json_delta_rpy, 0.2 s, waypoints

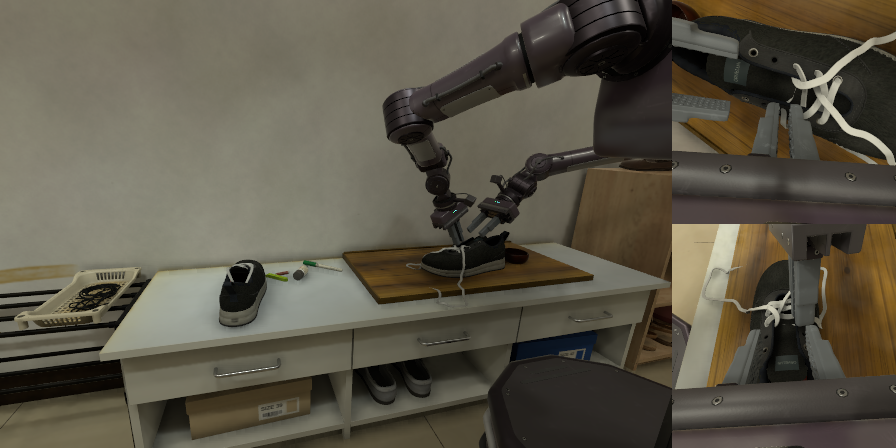R 490 30 546, -8 76 -64, 99 10 0, 40. L 507 82 515, 2 -46 -89, -26 85 -45, 9. Base. Camera -331 704 808, 94 -25 -25, -25 -97 2

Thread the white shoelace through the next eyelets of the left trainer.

{"right": {"position": {"x": 0.3, "y": 0.0, "z": -0.4}, "rotation": {"roll": -0.9, "pitch": 0.0, "yaw": 0.0}}, "left": {"position": {"x": -1.5, "y": 3.6, "z": 9.3}, "rotation": {"roll": -0.2, "pitch": 0.5, "yaw": -0.2}, "grip": 0.09}, "base": {"forward": -0.1, "left": -0.1, "turn_left": 0.0}}
